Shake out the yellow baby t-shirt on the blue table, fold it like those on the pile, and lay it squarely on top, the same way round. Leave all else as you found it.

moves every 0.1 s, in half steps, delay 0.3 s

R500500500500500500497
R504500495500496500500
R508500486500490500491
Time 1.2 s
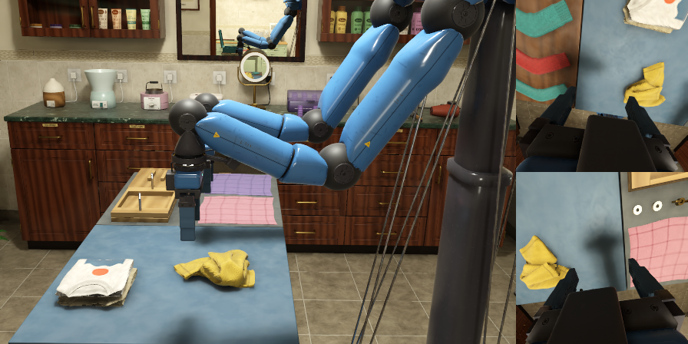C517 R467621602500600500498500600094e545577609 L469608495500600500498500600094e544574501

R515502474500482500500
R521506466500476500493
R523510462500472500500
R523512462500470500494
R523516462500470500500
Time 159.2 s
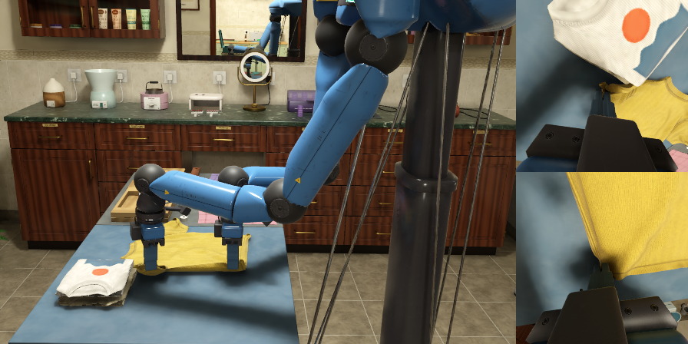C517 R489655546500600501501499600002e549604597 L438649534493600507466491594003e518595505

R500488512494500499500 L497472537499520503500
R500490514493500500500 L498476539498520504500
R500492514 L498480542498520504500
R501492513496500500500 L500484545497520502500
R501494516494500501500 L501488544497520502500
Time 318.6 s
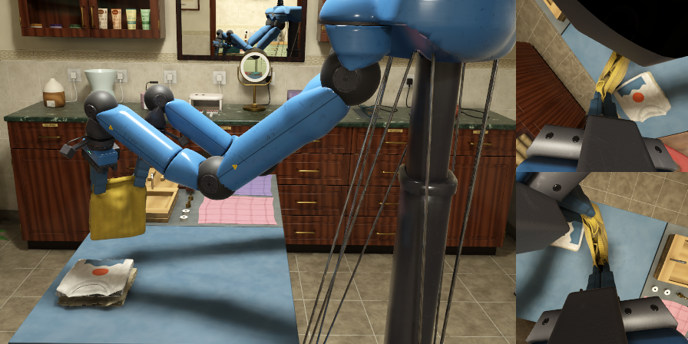C517 R424610567475596489461500592005e505595589 L402610555484596524561529426006e480586518

R494498468488522496500 L489500486498520501500
R495500465488522496500 L490500485498520501500
R496502463491522496500 L489500483497520499500
R494502461491522496500 L490502480496520498500
R494502461492524498500 L492504479497520499500
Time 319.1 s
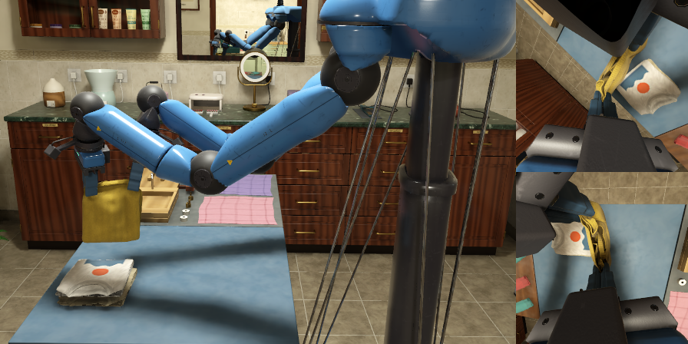C517 R423610558478596483480513597005e503593586 L398610551488596525547528416006e476583516

R496504460492522498500 L492504479497520499500
R495502465492518498500 L494502483499516498500
R497502476494514499500 L495500489500512500500
R499500487 L499500494
R502500496497502499500 L502500499498502501500
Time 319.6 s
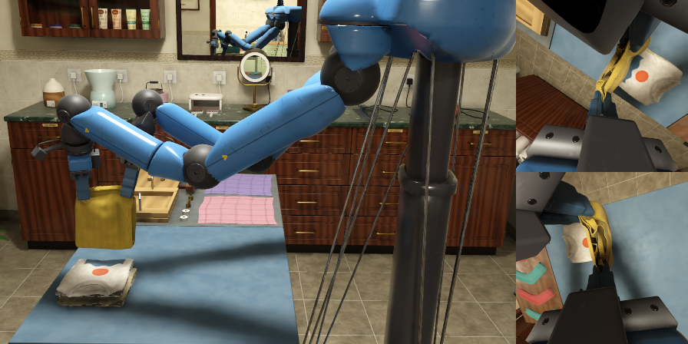C517 R421611548477595480501521598005e502591582 L396611546494597525531525408006e473579514

hold
R501498502
L500498500
hold
hold
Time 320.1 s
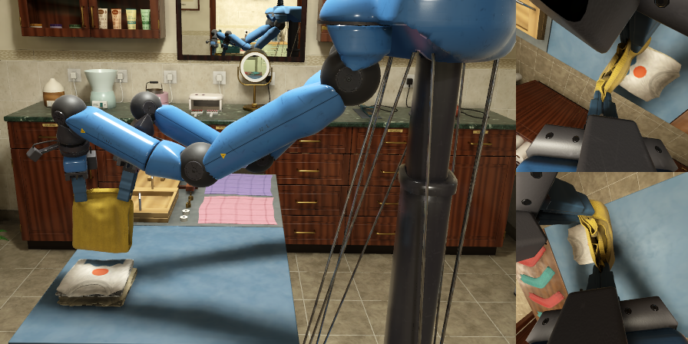C517 R421611545476595479506523597005e503591582 L395611545495597524527525407006e473578514

L499498498
hold
hold
hold
hold
hold
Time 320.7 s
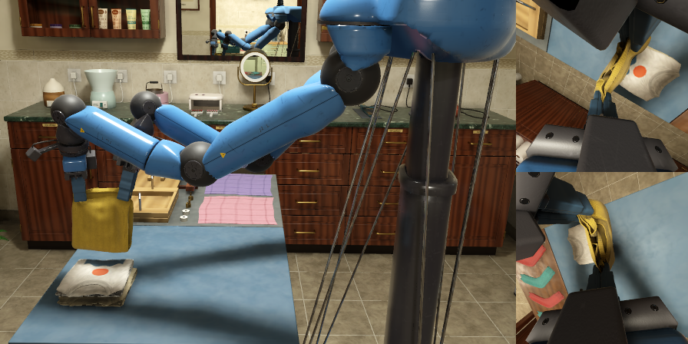C517 R421611545476595479506523597005e502591582 L395611544495597524527525407006e472578514

R501500506 L503502505
R502502511502500499500 L504506510502500499500
R503506517 L503510517501500497500
R503508520500498500500 L503512520501500497500
R503512520499498498500 L503516517502500499500
R502514515501498497500 L503518512502500499500
R504516510 L504520510502500499500
R503516505 L503520505502500499500
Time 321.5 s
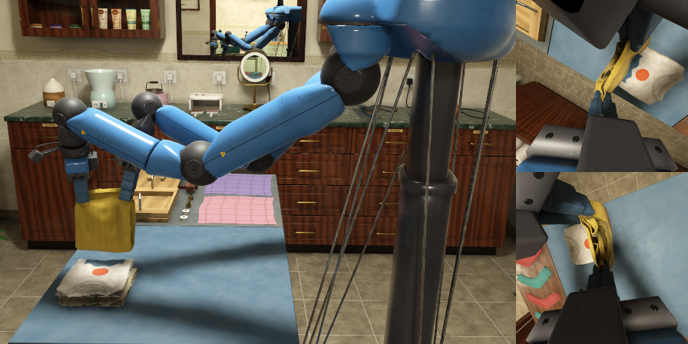C517 R421613549477595479505523597005e503592584 L396614548497597525528525407006e473578515

R502516503503500501500 L502520503503500501500
R501518502 L501520502503500501500
R501520497503502501500 L501520497503500501500
R500518493503502501500 L500520493503502501500
R501514490 L501516490503502501500
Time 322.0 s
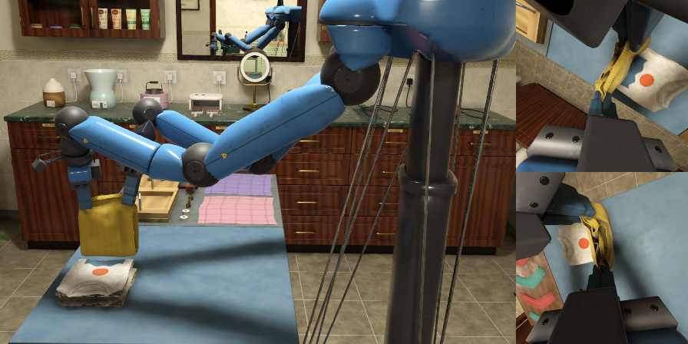C517 R422617551478596480504521598005e505594585 L396619550497596527529527408006e474580515

R501510490502502499500 L502510492
hold
L500500500
L500498500
hold
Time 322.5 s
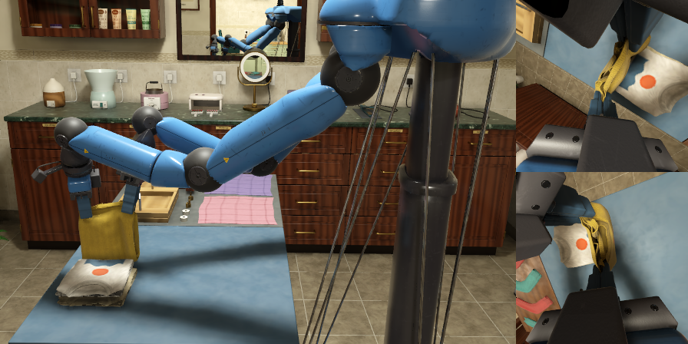C517 R422622549478596483505519598005e505594584 L396624548497596529528528408006e475582514

hold
hold
R503500493 L501500494502502499500
R503502486501500502500 L500502488
R501504478503502501500 L500502481503500501500
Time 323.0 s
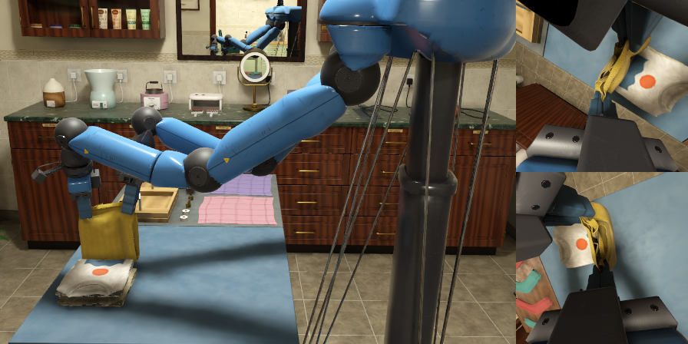C517 R422622549478596483505519598005e505594584 L396624548497596529528528408006e475581514

R500504474 L500502474503500501500
R502504473501502502500 L499504472504500500500
R502508473501502502500 L500506474
R502508473503502501500 L501508476504500500500
R502508473504504502500 L501508476
